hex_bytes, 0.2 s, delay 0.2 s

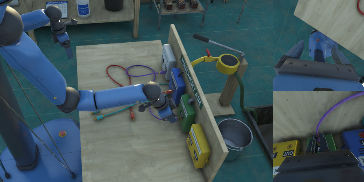R 204 1004 739, 49 87 9, -17 0 99, 14. L -317 973 1131, 12 99 5, 51 -2 -86, 94. Base. Camera 1864, 3 75 66, 100 -5 0

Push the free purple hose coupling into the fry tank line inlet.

7637FE8478037DB805FFF800800800800800800000800800800
